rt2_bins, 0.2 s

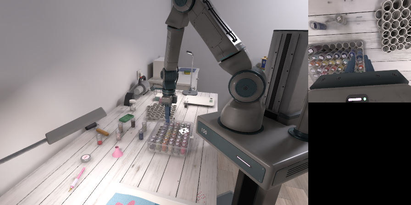R 195 -344 839, 1 1 -100, -63 -78 -2, 26. Base. Camera 612 454 1276, -36 -85 -37, -92 39 0

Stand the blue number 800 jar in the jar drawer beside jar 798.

0 129 128 119 128 128 128 204 128 128 128
